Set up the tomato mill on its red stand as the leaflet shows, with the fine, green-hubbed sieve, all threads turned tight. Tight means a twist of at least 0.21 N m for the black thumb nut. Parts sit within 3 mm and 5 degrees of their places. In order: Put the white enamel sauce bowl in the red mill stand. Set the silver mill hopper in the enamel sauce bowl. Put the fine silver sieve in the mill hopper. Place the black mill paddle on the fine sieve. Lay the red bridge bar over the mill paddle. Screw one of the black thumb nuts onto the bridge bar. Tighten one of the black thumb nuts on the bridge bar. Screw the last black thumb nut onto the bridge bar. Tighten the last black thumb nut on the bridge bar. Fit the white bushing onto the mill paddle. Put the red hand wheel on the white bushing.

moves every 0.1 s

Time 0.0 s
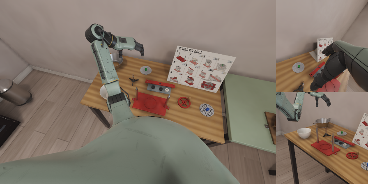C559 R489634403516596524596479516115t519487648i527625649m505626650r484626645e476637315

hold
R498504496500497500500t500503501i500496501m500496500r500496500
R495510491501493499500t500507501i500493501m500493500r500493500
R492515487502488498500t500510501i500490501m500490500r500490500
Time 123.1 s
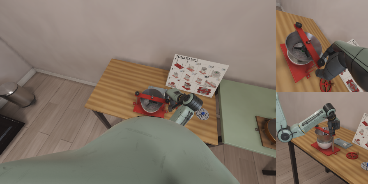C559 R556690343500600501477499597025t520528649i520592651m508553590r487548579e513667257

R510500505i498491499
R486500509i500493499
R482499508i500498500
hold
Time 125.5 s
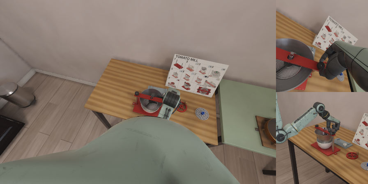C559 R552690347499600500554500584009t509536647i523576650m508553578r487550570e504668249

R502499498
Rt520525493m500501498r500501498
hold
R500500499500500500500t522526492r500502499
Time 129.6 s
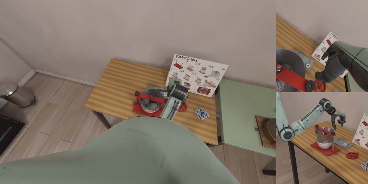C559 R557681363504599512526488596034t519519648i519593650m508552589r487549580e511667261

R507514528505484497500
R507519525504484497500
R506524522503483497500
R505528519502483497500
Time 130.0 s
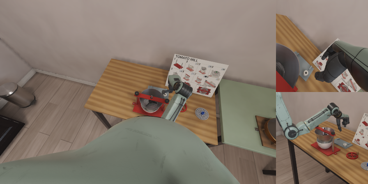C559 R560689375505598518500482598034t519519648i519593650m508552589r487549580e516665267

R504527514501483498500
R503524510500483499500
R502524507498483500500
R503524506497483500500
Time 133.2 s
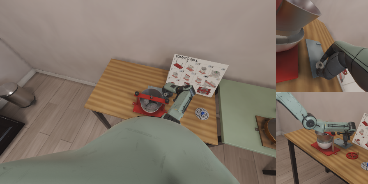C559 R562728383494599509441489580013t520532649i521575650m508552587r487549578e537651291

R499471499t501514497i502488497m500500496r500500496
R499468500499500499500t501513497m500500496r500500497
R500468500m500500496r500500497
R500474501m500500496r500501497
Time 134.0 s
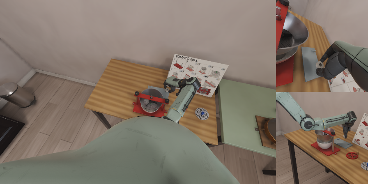C559 R562710383495600507441491580012t520533648i521575650m508552578r487550570e534653289

hold
R499498500500501500500
R498488498501503500500m500501499r500501499
R495478495503506499500
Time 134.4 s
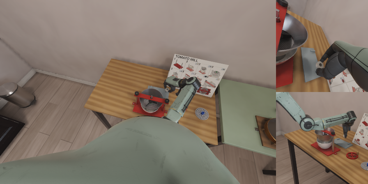C559 R561707382495600508443491582013t520533648i521575650m508554576r487551568e533654287

R490473491505509498500
R485473488506510498500
R483476486506512499500
R483481486507514499500
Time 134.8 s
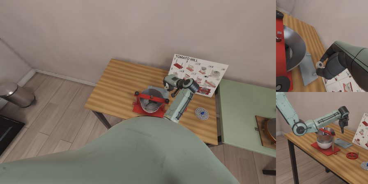C559 R556695378500599517456485589013t520533648i521575650m508554576r486551567e524661276

R482483486507515500500
R481483484506515501500
R479483483504515502500
R477484482502516503500
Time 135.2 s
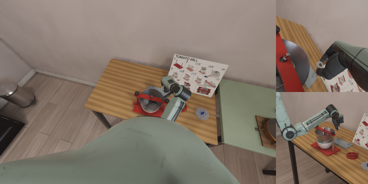C559 R548687372505597525478477595013t520533648i521575650m508554576r486551567e512667262

R477484482500516503500
R478485483498516504500
R479487484496516504500
R480489486494515504500
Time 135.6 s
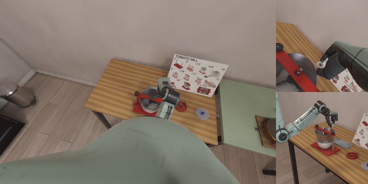C559 R538681364505598521504478598013t520533648i521575650m508554576r486551567e505668252

R481490487493514504500
R483491488492513503500
R484494488493511502500
R483498488495507502500
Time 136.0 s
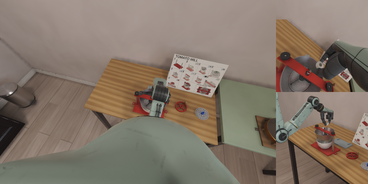C559 R530677358504599511525489596013t520533648i521575650m508554576r486551567e503668251

R487505490497504501500
R494512495
R498512499499501500500
R500506500
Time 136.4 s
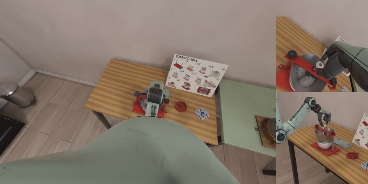C559 R526681355504600508529492595013t520533648i521575650m508554576r486551567e502669248

hold
hold
hold
R500505500
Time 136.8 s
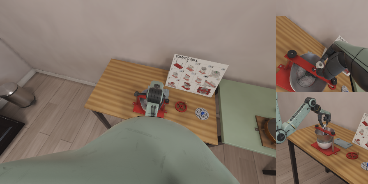C559 R526681355504600508529492595013t520533648i521575650m508554576r486551567e502669248

R500510500
R499512500
R499512499501500500500
R499512498
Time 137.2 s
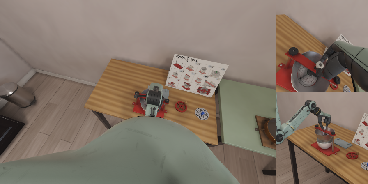C559 R526687355504600508529491595013t520533648i521575650m508554576r486551567e501669245

R499511499
R500506500
R500502500
hold
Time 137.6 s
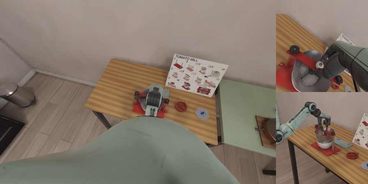C559 R526689355504600508529491595013t520533648i521575650m508554576r486551567e501668243

hold
R500502500
R500504500
R500506500
R500506500
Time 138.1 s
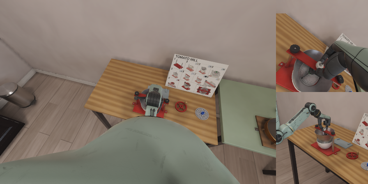C559 R526691355504600508529491595013t520533648i521575650m508554576r486551567e501668242

R500504500
hold
R500501500
hold
Rt501509498i501490497
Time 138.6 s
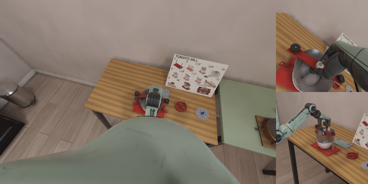C559 R526691355504600508529491595013t520533648i521575650m508554576r486551567e501668242

Rt500503499i500497499
R500500500t500499500i500501500
R500499501
Ri500501500
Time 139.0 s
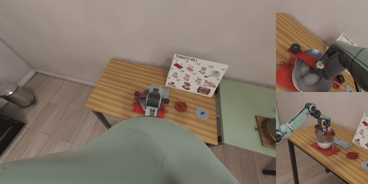C559 R526691355504600508529491595015t520531649i521577650m508554576r486551567e501668242

R500499500t500499500i500501500
Rt500498500i500503500
Rt500493500i499508500m500499504r500499503
Rt500493500i499509500m500498508r500499506
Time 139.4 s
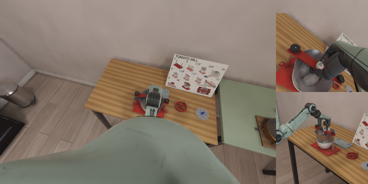C559 R526691355504600508529491595018t519529649i521579650m508554576r486551567e501668242

Rt500495500m500498509r500499506
Rt500499500i499503500m500499508r500499507
Rt500502500i499500500m500500506r500499506
R500491500t500499500i499503500r500498505
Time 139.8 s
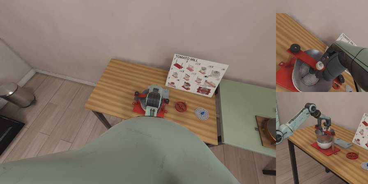C559 R526691355504600508529491595026t519524649i520587650m508552587r487549577e501668242

R500479500t500495500i500506500r500499503
R503473499499499500500t500491500i500509499m499501501
R508472497499497500500t500489500i500510499
R520480494499494500500t500488500i500511500
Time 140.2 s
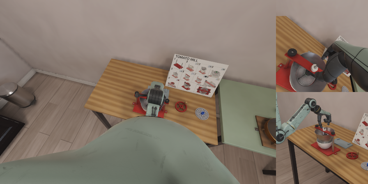C559 R527680354504600508527491596038t519517649i519596650m508553589r487548580e502669247

R532494490498492500500t500488500i500511500
R540508487498491501500t500488500i500511500
R545519486498491501500t500489500i500511500
R546524488498492500500t500489500i500511500
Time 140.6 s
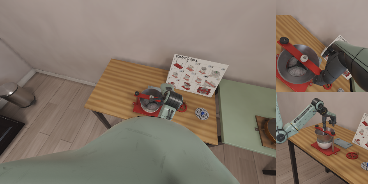C559 R544683348501600506514494599060t519502649i519610650m507553589r487548580e504668250

R546525492498492499500t500489500i500509500
R546526497498491499500t500491500i500506500
R546527502498491500500i500505499
R546526507499491500500
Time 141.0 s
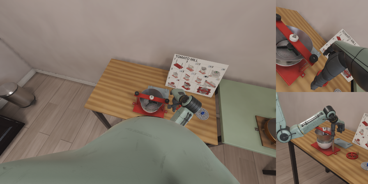C559 R565694346500600503500497600078t519490648i519621650m507553589r487548580e513667257

R546526512499492499500
R543526514498492499500i500503499
R538526515498492499500
R533529514499493499500
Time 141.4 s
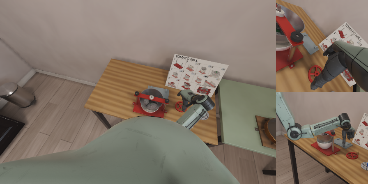C559 R584706352500600501486499599077t519490648i519618650m507553589r487548580e528663268

R528533511499494499500
R520534509500496499500
R510529505500498499500
R503521502500499499500
